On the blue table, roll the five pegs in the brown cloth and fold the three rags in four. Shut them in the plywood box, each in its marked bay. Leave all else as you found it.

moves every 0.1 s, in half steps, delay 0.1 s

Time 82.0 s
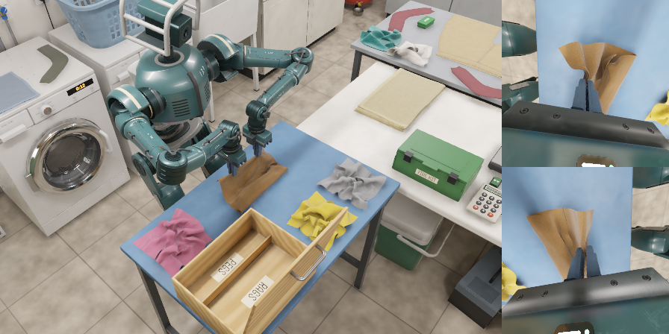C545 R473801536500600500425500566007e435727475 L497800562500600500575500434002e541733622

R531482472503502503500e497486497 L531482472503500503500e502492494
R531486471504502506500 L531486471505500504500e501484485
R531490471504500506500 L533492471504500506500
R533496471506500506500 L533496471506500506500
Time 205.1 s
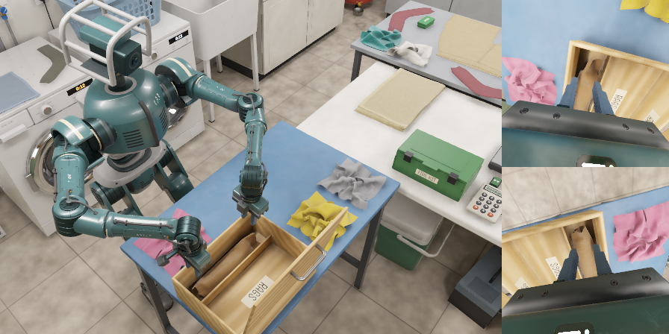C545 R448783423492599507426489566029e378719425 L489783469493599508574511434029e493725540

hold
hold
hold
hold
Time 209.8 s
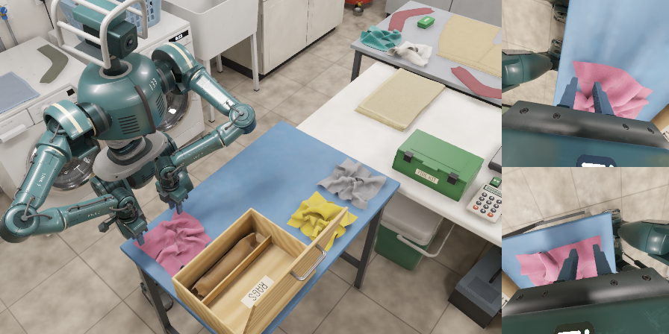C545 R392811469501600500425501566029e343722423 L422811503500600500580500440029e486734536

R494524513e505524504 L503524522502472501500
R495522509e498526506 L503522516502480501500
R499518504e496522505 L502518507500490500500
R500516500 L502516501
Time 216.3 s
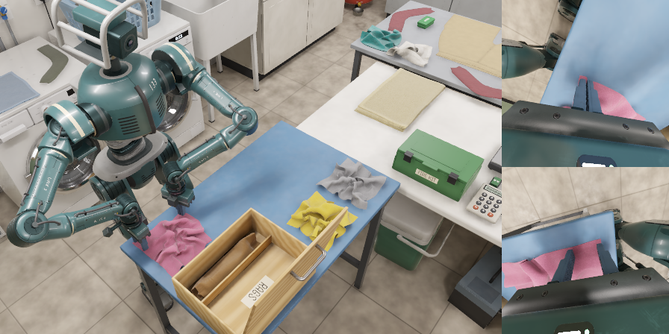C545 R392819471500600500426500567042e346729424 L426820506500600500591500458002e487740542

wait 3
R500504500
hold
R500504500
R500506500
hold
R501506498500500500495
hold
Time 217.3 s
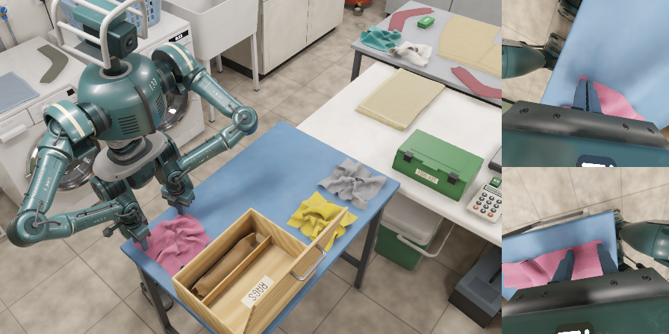C545 R393819471500600500426500567042e346729424 L426820506500600500591500458002e487740542

R503506497500500500496
hold
R504506495502500501496
R504506495
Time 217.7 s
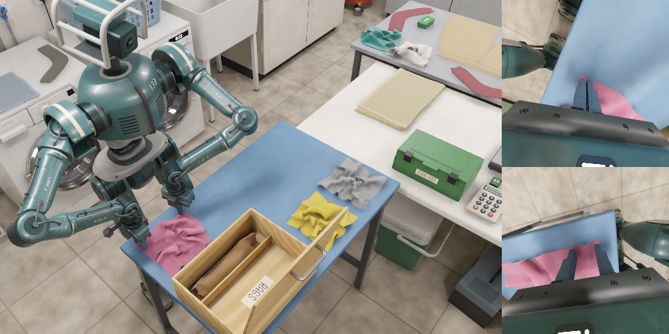C545 R393819471500600500426500567030e346729424 L426820506500600500591500458002e487740542

R504506495500500500497
R504506495
R504506495500500500496
hold
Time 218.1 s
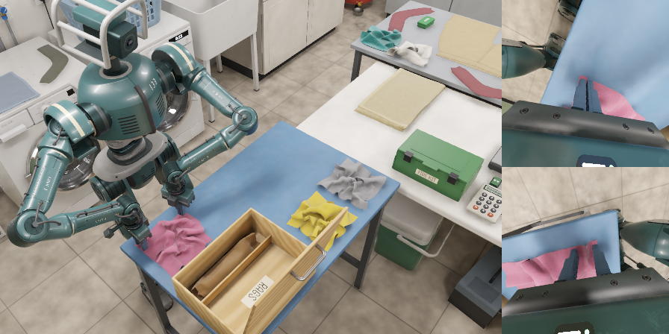C545 R394819470500600500425500567023e346729424 L426820506500600500591500458002e487740542

R504504495500500500496
R506506496
R504506495500500500497
R504506495
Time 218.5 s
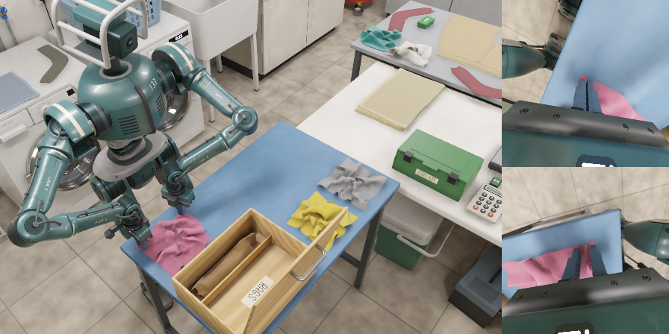C545 R394819470500600500425500567016e346729424 L426820506500600500591500458002e487740542

R504506495500500500496
hold
R503506497500500500497
R504506495
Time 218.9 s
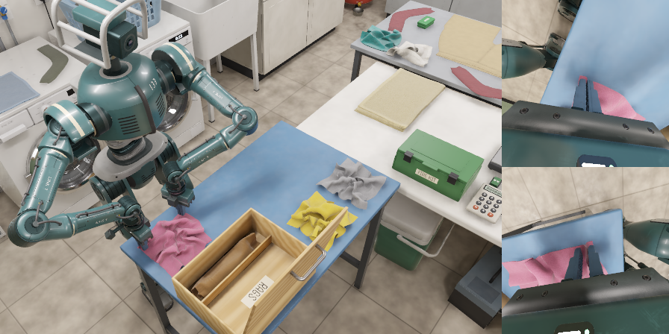C545 R395819469500600500425500567010e347729423 L426820506500600500591500458002e487740542

R504506495500500500495
R506506496500500500495
R506506496
hold
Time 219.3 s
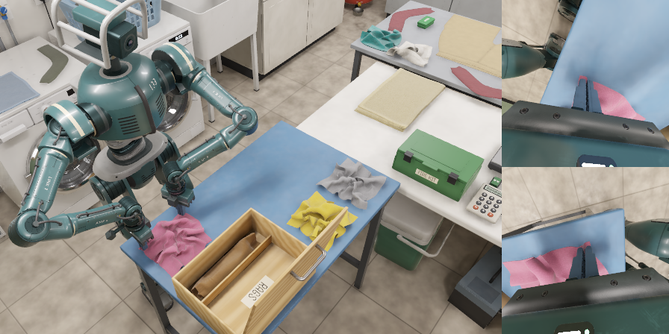C545 R395819469500600500425500567003e347729423 L426820506500600500591500458002e487740542

hold
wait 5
R501498498 L502496501
R500488500 L504486499501504498500
R503470503 L508466503500508500500
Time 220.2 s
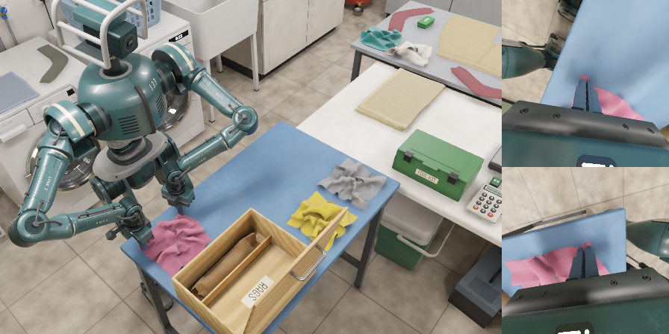C545 R396819468500600500425500567003e347728423 L426819506500600500591500458002e487740542

R505454504501500503500 L513450506502510501500
R510448508503500503500 L520442511503510503500
R513448511503500503500 L524442517505512504500
R514446513504500506500 L527442520504512506500
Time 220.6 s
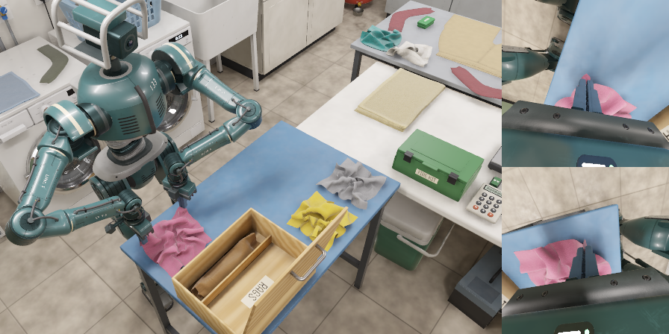C545 R397810469499600502425498567003e346725423 L429809508499600501587502451002e491734543

R516446514504500506500 L528444522504512506500
R516446514504500506500 L529444520504510506500
R514448513504500506500 L527444520504510506500e525456532
R516446516504500506500 L528442522505510504500
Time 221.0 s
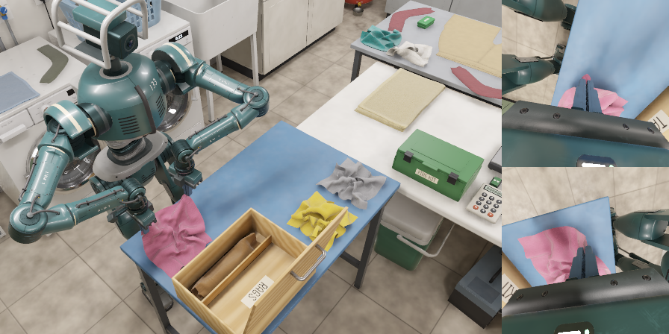C545 R400798472495600504426493567003e350721422 L435797512495600505583507445002e497726550

R516446516505500504500e526470498 L528442522505510504500
R516446516505500504500 L526442522504508506500
R514444515506500506500 L523442520504506506500
R514442515506500506500 L518440521504506506500
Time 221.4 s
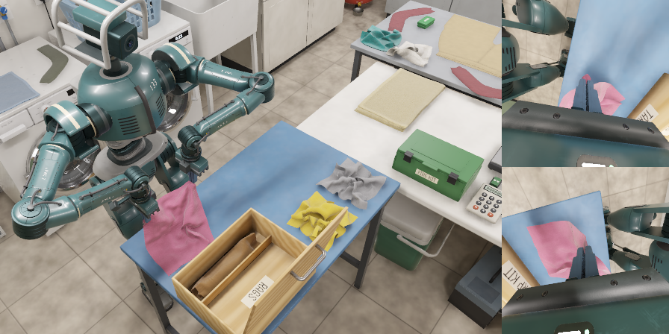C545 R404787475492599508426489566003e354715421 L440784517491599508579511440002e502717557

R514440515504500506500 L518440521504504506500
R513442517504500506500 L518440521504504506500
R515442518504500506500 L518440521504502506500
R516442516504500506500 L519438519505502504500e507462534
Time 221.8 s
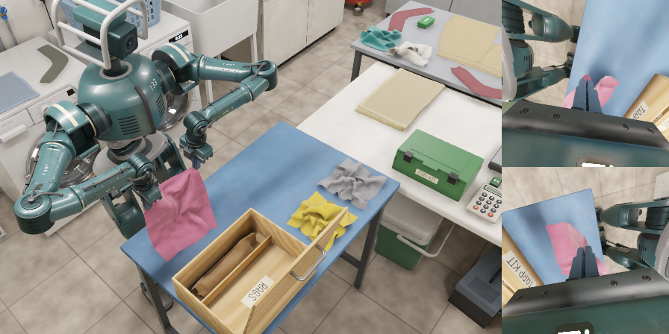C545 R406775479487599511426483566003e359710421 L444772521488599511576516438002e505711565

R514440515504500506500 L519440519505504504500
R513440517507500504500 L518440521506504506500
R513442517507500504500 L518440521506504506500
R513444517504500506500e521468505 L519440519504502506500
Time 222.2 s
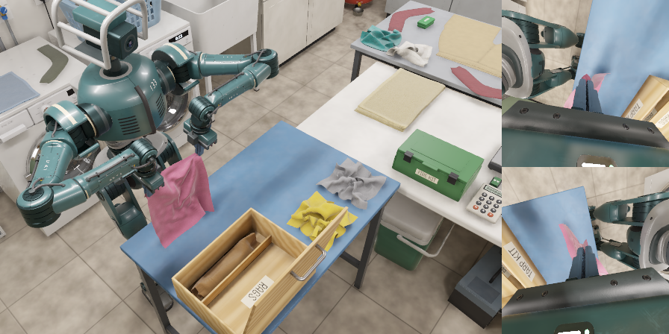C545 R409762482484598515427478565003e364704422 L448759525484598514574522437002e506704573

R512448515504500506500e521468507 L515446518504502506500
R509460511 L512460515503502503500
R506474506 L508474509
R503488503502500501500 L503488503
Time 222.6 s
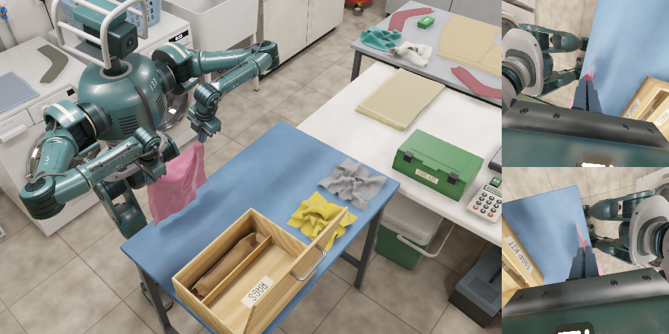C545 R412752485481597517428475564003e367698424 L450749529482597517573525436002e506700579

L502496501502500501500
hold
hold
hold
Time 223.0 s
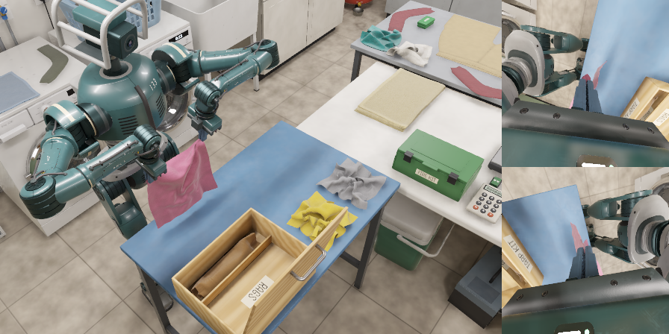C545 R412751485481597517428474564003e368698424 L451747529481597518573526436002e506699579

hold
hold
hold
hold
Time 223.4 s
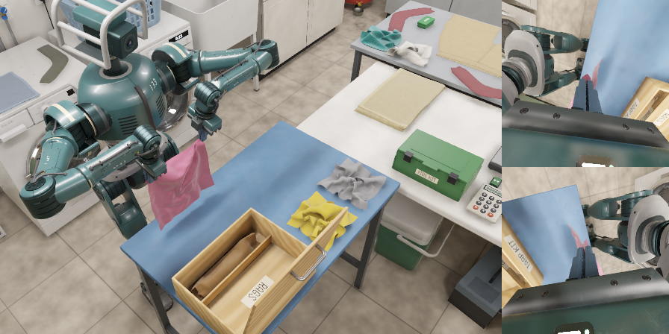C545 R412751485481597517428474564003e368698424 L451748529481597518573526436002e506699579

hold
hold
hold
hold
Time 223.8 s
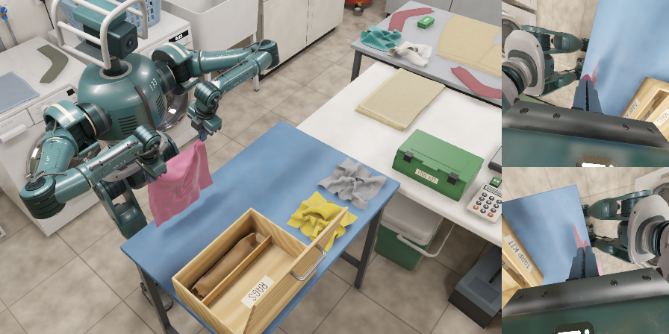C545 R412751485481597517428474564003e368698424 L451748529481597518573526436002e506699579

hold
hold
hold
hold
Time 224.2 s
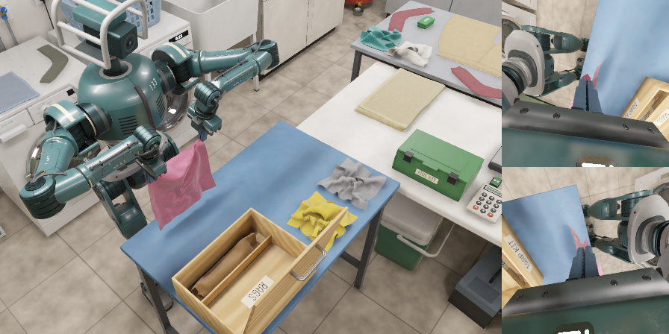C545 R412751485481597517428474564003e368698424 L451748529481597518573526436002e506699579

hold
hold
hold
hold
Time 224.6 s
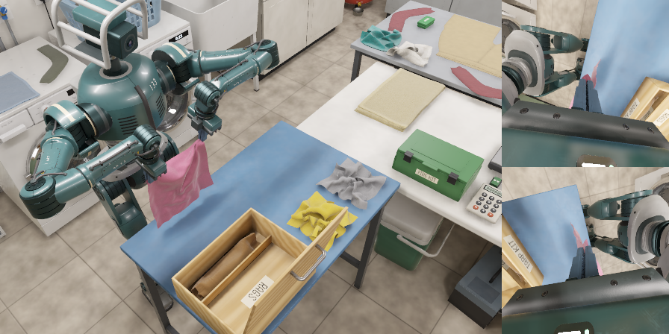C545 R412751485481597517428474564003e368698424 L451748529481597518573526436002e506699579

hold
hold
hold
hold
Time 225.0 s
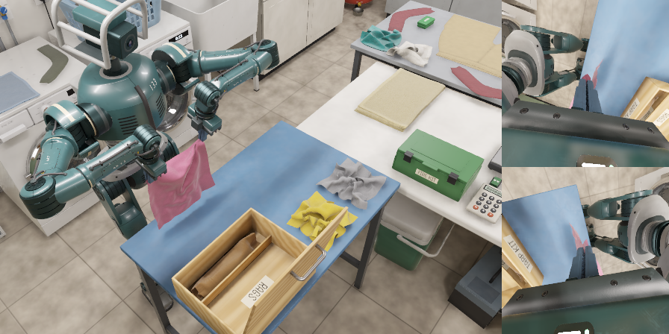C545 R412751485481597517428474564003e368698424 L451748529481597518573526436002e506699579

hold
hold
hold
hold
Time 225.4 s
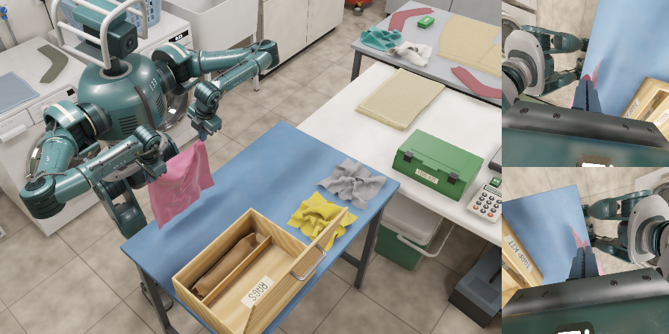C545 R412751485481597517428474564003e368698424 L451748529481597518573526436002e506699579

hold
hold
hold
hold
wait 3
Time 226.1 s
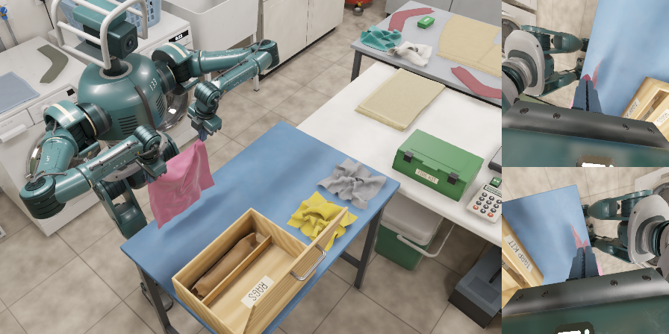C545 R412751485481597517428474564003e368698424 L451748529481597518573526436002e506699579

hold
R500502500 L499502502
R497504501 L499504504
R495506502501500503500 L498508506501500503500
R492508504503500503500 L496510507502502505500
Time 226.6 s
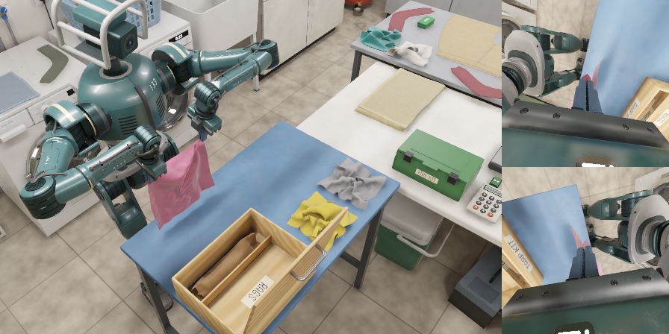C545 R412752485481597517428474564003e368698424 L451748529481597518573526436002e506699580

R490512505503500503500 L495514509
R488514504503500503500 L494516511503500503500
R487514506502500505500 L494516511503500503500
R489514507502500505500 L492516510502500505500
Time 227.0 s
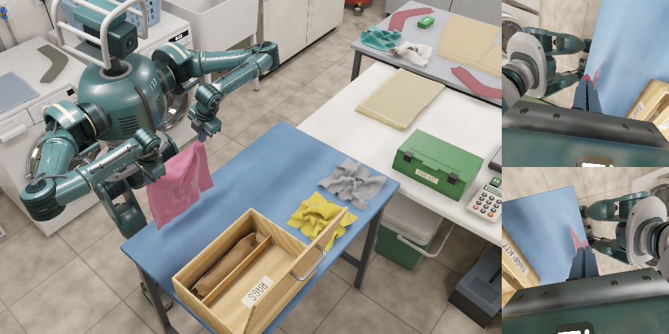C545 R410754486479596519429471564003e367700423 L450751531479596519572529436002e506701580

R489514507503500503500 L492516510502500505500
R487514506503500503500 L494516511503500503500
R488512504503500503500 L494514511503500503500
R492510504503500503500 L495512509503500503500
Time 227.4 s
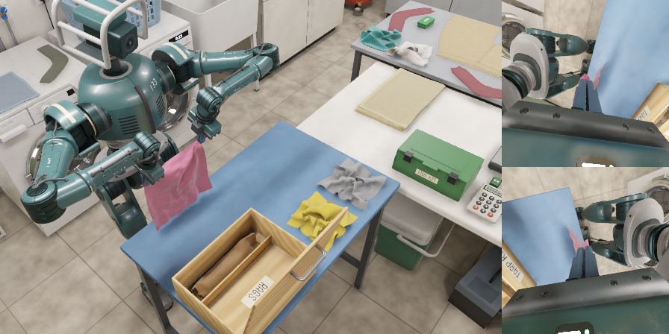C545 R407757487476595521429468563003e367702423 L448754533476595521571532437002e507704581

R495508502 L496508507
R497506503 L499506504
R497502501 L499502502
hold
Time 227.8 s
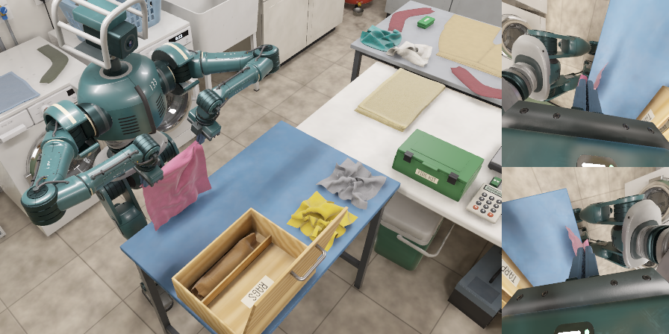C545 R406759488475594523430466563003e367703423 L447756535475594522570534437002e507705582

hold
hold
hold
hold
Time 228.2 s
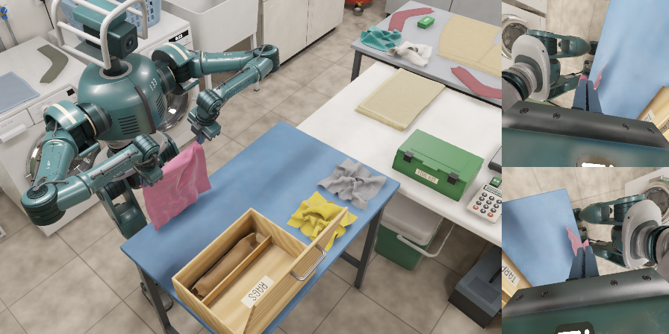C545 R406759488475594523430466563003e367703423 L447756535475594522570534437002e507705582

hold
R503502499 L503502499
R504504495 L506504496
R508508490 L509508492
R513510487498500499500 L512512489
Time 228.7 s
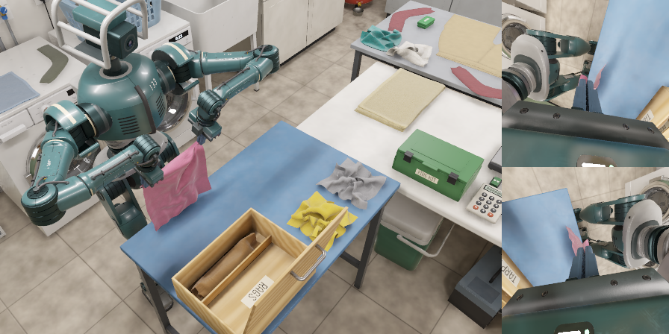C545 R406759487475594522430466563003e367703423 L448756534475594522570534437002e507706582

R515510486 L515514488
R515508486499500497500 L517512487499502497500
R513508486499500497500 L515510486
R513508486499500497500 L513508486499500497500
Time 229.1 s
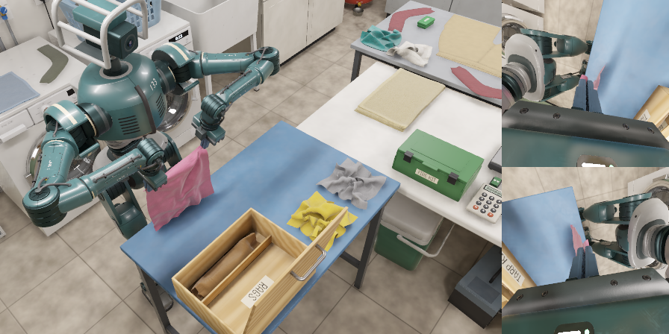C545 R409761485476595522429467563003e367704423 L451759532476594522570533437002e507707582

R515508486497500497500 L515508486499500497500
R515508486 L515508486497500497500e500494500
R515508486497500497500e504496501 L515508486497500497500
R515510486 L516508484497500497500
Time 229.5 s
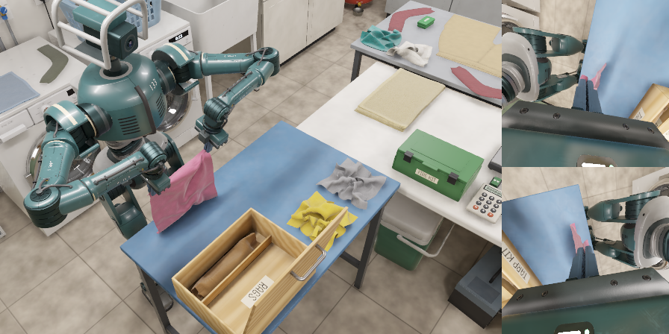C545 R412763482477595520429470564003e367705423 L454761529477595521571531436002e507707581

R518512485497500497500 L518512483497500497500
R519518481495500496500 L521518482495500496500
R522520480496500494500 L521520482495500496500
R522524480496500494500 L522524480496500494500
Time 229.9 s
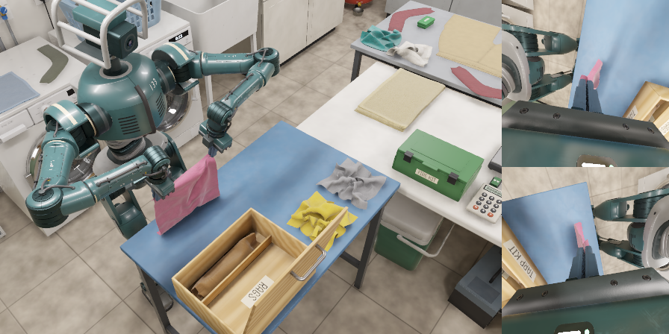C545 R416766478480596518428473564003e368705423 L458764525480596518571527435002e507707580

R524528479494500494500 L524528479494500494500
R525530477494500494500 L525532477494500494500
R527534476494500494500 L525534477494500494500
R527536476494500494500 L525536475494500492500
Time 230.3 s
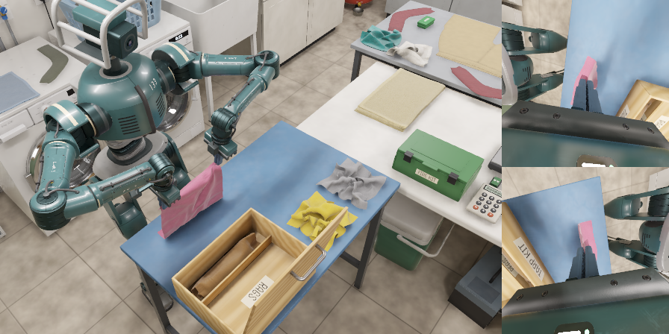C545 R421772474484598514427479565003e369708423 L463770521484598514572522435002e507710579

R527536476492500491500 L527536476494500492500
R527536476492500491500 L527536476492500493500
R528536474494500492500 L527536476492500493500
R526536473494500494500e510508501 L527536476494500494500
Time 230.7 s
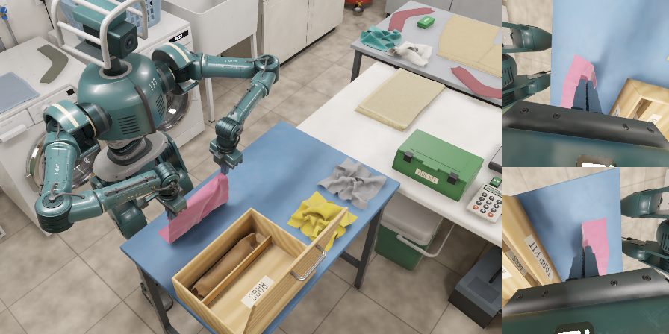C545 R427779469489599509426486566003e371711423 L469777516489599510573515434002e507713578

R527534476494500494500 L526536473494500494500
R527534476492502493500 L527536476494500494500
R527536476492500491500 L527536476492500491500
R525536475494500492500 L527536476492500491500
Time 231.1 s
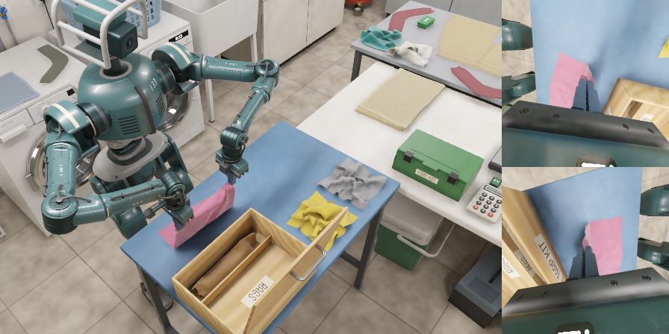C545 R433787464494600505426492567003e373713424 L475785511493600506574509433002e507716576

R525534475494500494500 L525534475494500494500
R524532479494500494500 L524530479494500494500
R520524484496500494500 L518524483
R513516487497500497500 L512516489497500497500
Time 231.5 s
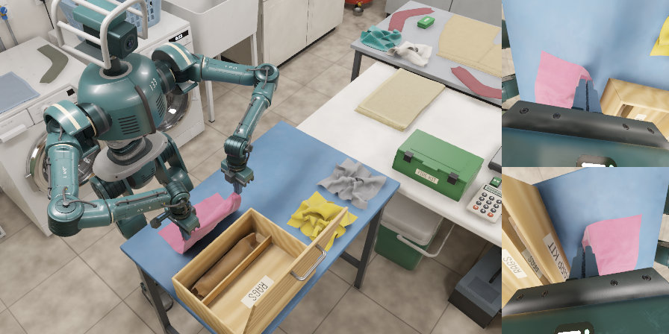C545 R438794459499600501425498566003e375717424 L480792506499600501574502433002e506720574

hold
L501502498
L500500500
hold
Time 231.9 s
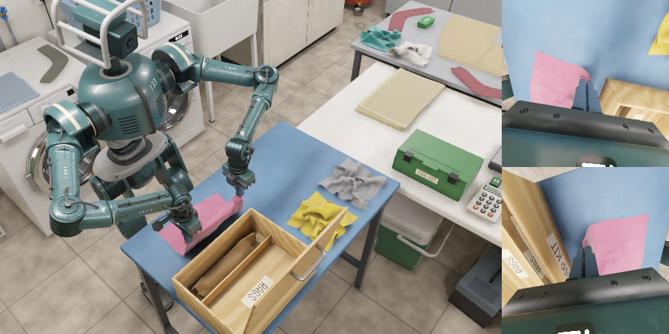C545 R439795458499600500425499566003e376718424 L481793505499600501574501433002e506721573

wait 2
R497502503 L497502503
R490506509 L491506508
R482512517501500498500 L484512516e501500504
R473516523 L478516522499498497500e501502509
